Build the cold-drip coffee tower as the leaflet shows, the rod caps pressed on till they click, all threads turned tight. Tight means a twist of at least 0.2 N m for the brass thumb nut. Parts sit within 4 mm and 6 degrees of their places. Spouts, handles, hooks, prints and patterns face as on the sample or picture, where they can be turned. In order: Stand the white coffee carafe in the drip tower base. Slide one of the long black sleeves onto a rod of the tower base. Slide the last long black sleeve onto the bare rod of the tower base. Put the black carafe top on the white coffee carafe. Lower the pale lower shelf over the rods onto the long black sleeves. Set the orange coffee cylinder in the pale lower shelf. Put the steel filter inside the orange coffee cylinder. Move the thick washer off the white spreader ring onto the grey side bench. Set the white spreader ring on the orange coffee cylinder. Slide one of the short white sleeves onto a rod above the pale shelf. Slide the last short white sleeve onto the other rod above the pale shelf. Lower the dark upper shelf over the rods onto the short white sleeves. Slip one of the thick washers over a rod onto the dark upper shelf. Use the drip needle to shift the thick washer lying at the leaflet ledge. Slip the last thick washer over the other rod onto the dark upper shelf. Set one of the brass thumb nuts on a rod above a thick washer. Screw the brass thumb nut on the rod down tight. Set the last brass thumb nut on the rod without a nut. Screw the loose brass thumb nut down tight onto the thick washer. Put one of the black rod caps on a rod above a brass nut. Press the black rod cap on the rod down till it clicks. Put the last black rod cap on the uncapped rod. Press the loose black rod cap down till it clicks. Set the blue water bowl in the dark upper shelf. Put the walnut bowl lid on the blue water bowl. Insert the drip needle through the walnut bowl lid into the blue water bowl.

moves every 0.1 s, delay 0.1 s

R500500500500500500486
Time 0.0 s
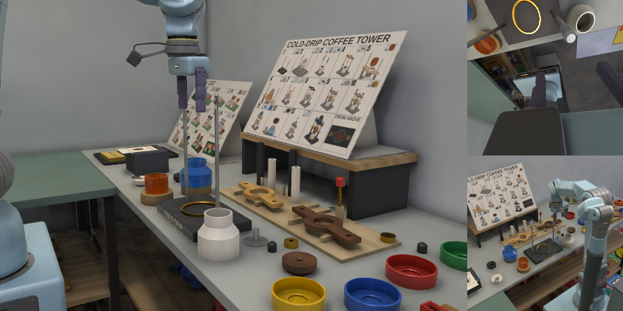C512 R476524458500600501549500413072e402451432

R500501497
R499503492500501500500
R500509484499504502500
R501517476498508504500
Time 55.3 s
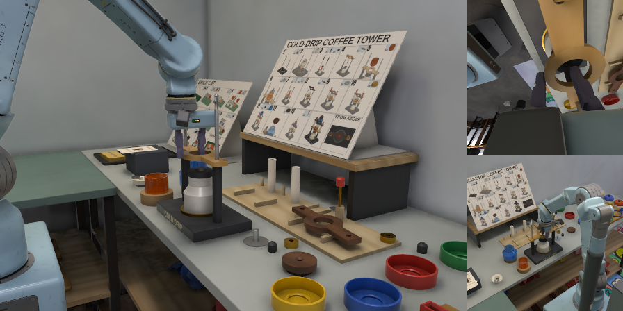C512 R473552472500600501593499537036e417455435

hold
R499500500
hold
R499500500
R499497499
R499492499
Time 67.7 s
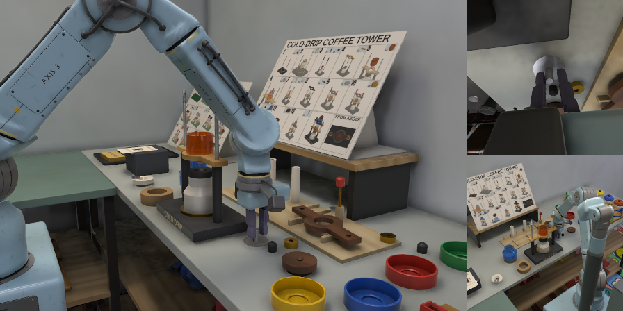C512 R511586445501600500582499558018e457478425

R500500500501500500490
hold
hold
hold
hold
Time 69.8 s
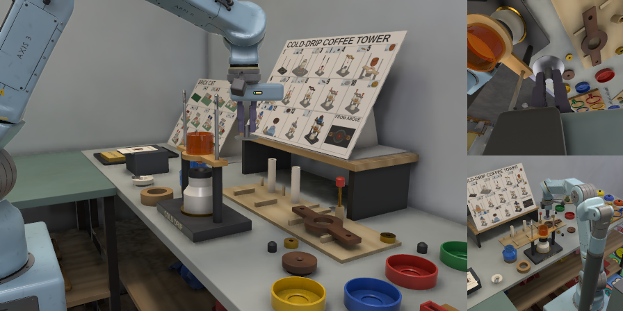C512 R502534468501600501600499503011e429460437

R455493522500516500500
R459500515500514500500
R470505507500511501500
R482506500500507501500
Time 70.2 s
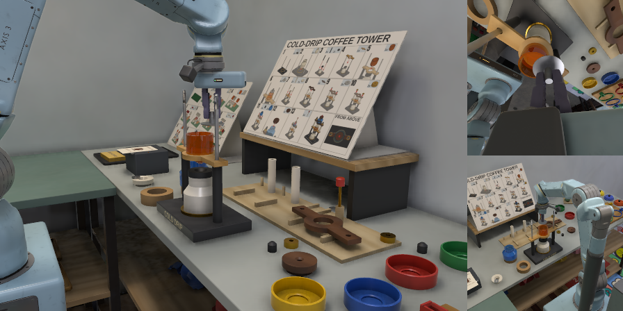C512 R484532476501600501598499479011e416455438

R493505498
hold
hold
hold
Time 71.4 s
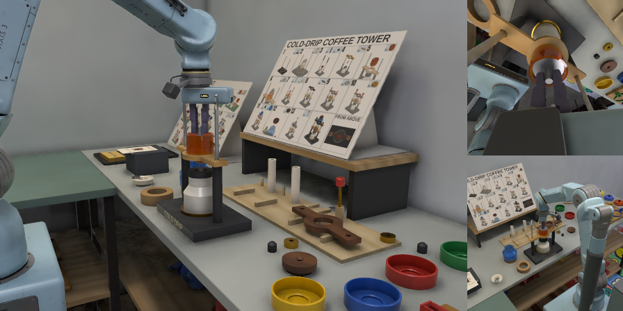C512 R481540476501600501597499475011e417455438

R500512500
R500510500
R500506500
R500504500
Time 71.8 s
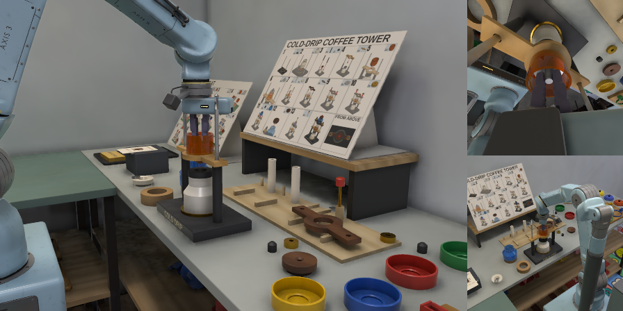C512 R481545476501600501597499475011e419456439

hold
hold
R500500500500500500510
R500500500500500500503
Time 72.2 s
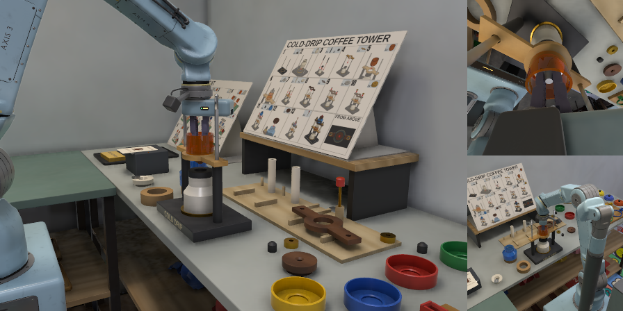C512 R481546476501600501597499475011e419456439

hold
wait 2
R499500500
R499499500
R499493501
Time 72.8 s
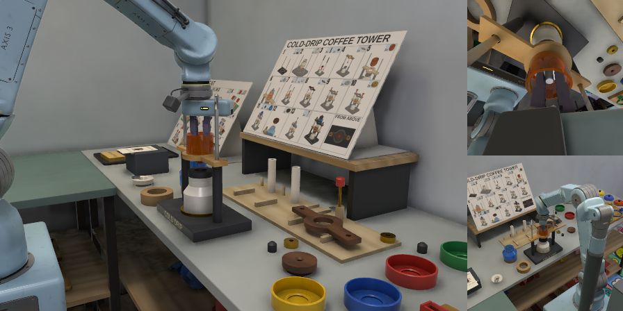C512 R481546476501600501597499475014e419456439

R499486501
R498475500
R495468502500501500500
R484465508500505500500
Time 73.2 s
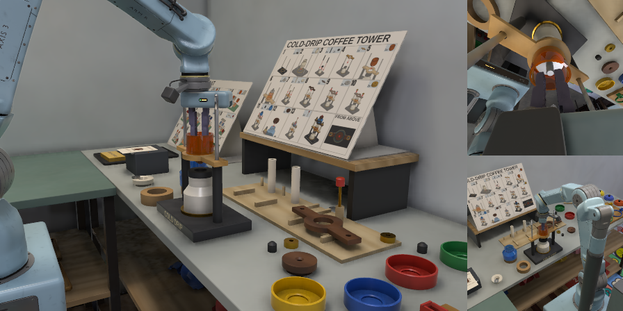C512 R480538476501600501597499475014e414454438

R471469516500509500500
R462477525500512500500
R458486532500515500500
R459496538500517501500
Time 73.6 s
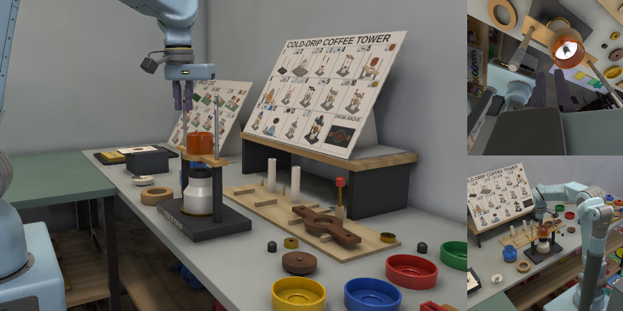C512 R469527482501600501593499464014e405452437

R464504540500517501500
R469512543500517501500
R471517546500517500500
R476522545500516500500
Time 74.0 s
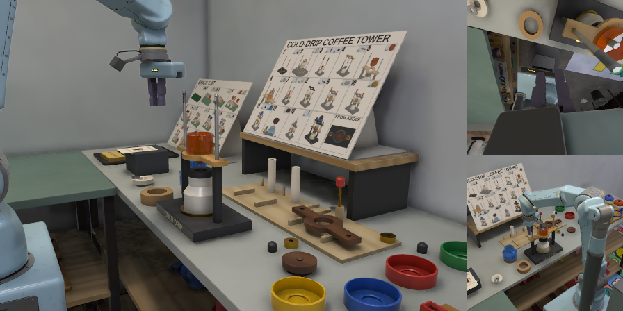C512 R453528500501600500581500441014e403452440

R479526545500517500500
R481529544501517501500
R482531544501517501500e522514532
R483531542501517500500e520515534
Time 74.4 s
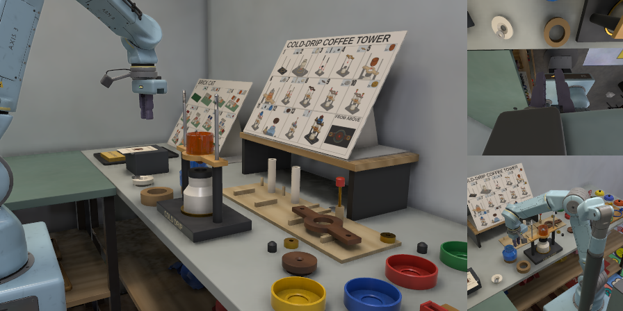C512 R442540522500600500562500421014e413458455

R482533542501517500500e515517538
R482534541500517500500
R483534539500517500500
R482532536501516500500
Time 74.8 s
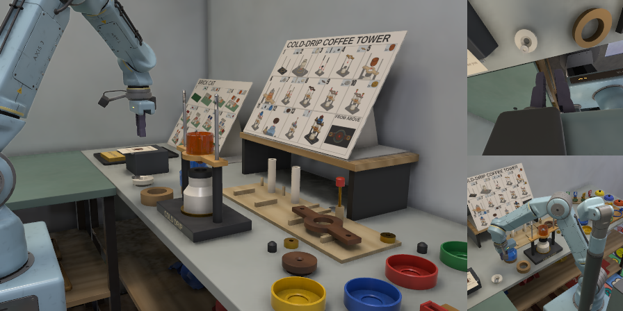C512 R436553538500600500543500409014e417463468

R483529531501514500500
R488521522501510500500
R492513514500506500500
R496505506500503500500
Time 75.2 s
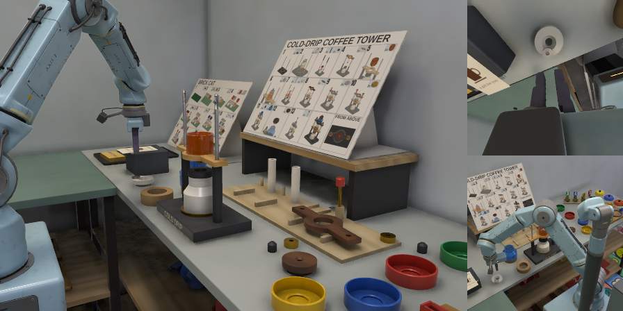C512 R429565551500600500524500403014e417471482

R498502502
hold
hold
R500503500500500500517
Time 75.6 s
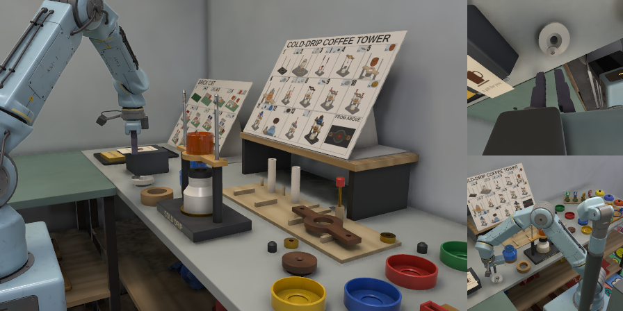C512 R427567553500600500521500402014e417473484

R500508500
R500516500
R500522499
R500525499
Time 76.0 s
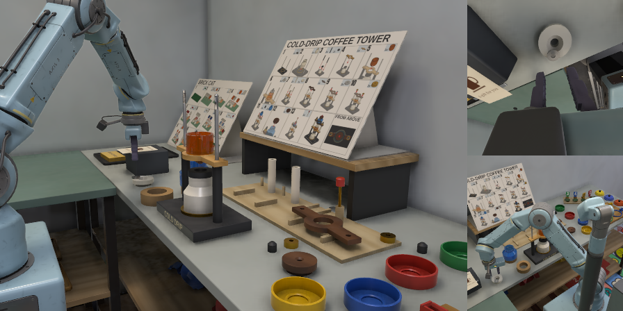C512 R428572553500600500521500402031e417474486

R500526500
R500522500
R500518499
R500512498
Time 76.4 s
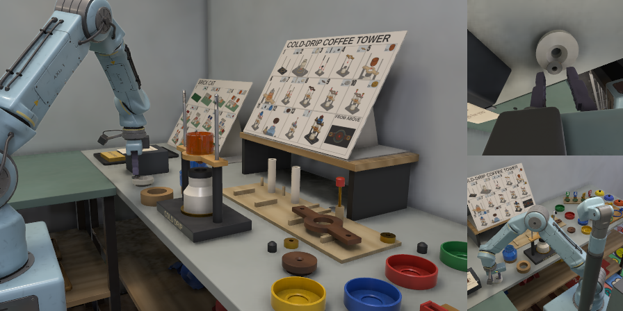C512 R428583552500600500521500402031e419479491

R500507497
hold
hold
hold
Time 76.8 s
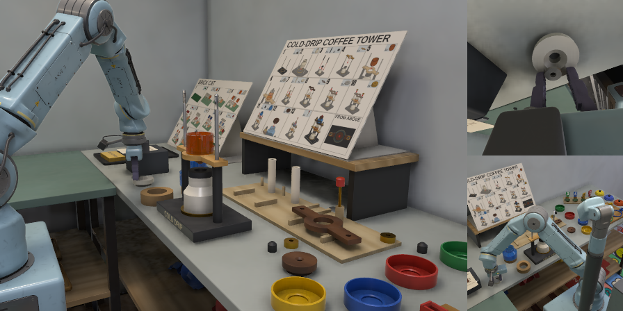C512 R428585552500600500521500402031e420479491

R501500500500500500488
hold
R500500500
hold
R500500500500500500493
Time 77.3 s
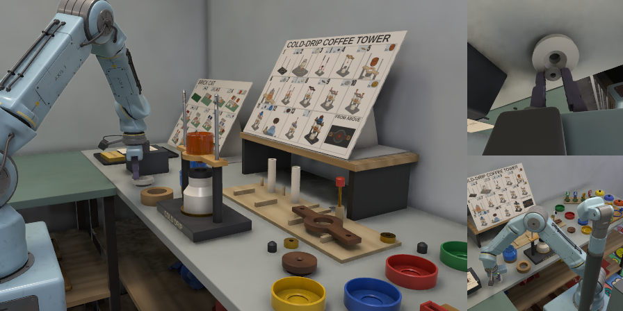C512 R428585552500600500521500402023e420479491

R500500500
R500497500
R500492500
R504485501
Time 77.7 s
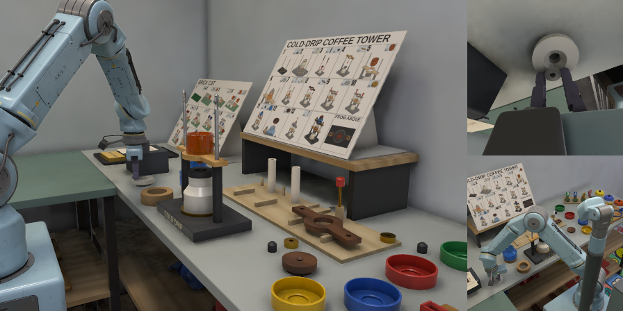C512 R428584552500600500521500402023e419479491

R511478502
R522474503
R534475505
R540481506
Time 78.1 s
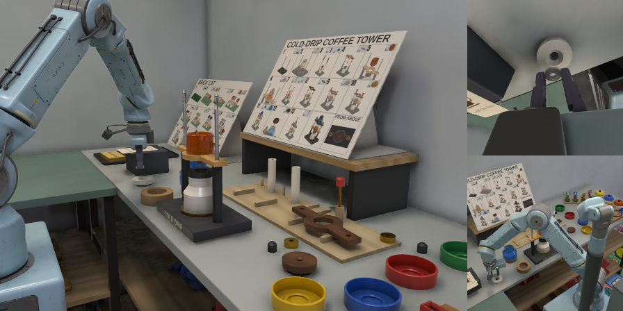C512 R435574553500600500521500402023e422477487

R540486506
R532490505
R521494504e512506499
R511497502
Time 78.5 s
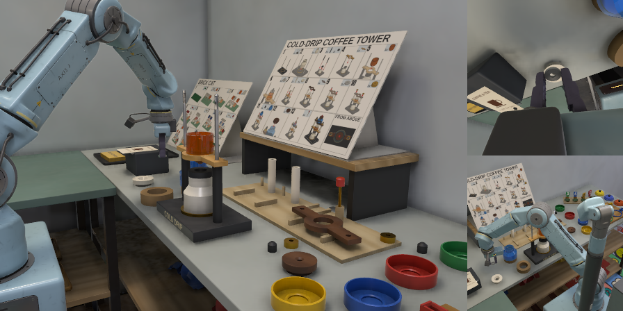C512 R449568555500600500521500402023e427479487

hold
hold
hold
hold
R500502500
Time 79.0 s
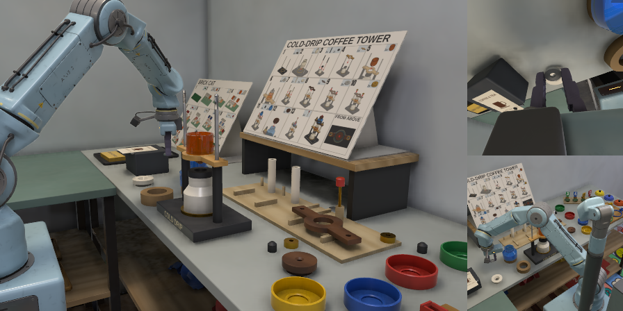C512 R451568555500600500521500402023e429480486

R500504500
R500508500
R500511499
R500516499
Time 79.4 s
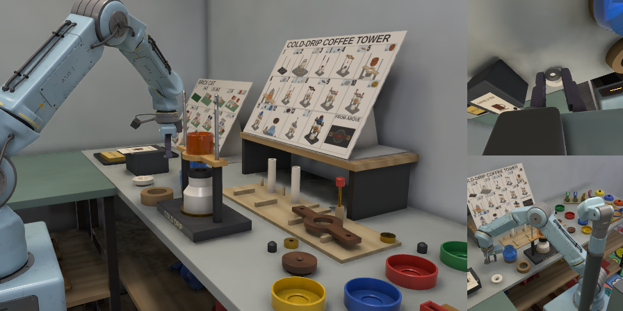C512 R451570555500600500521500402023e429480487

R500519499
R500522499
R501524499
R501524499
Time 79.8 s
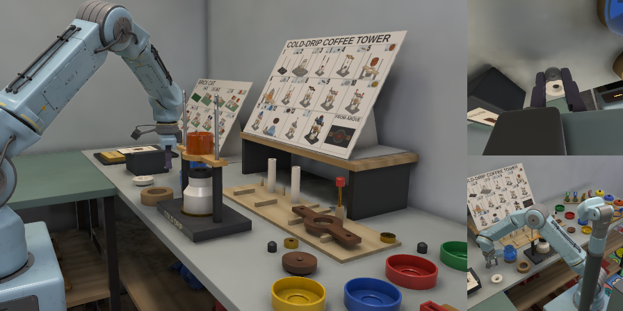C512 R452580555500600500521500402023e431485490

R500521499
R499517499
R500512500
R500508500
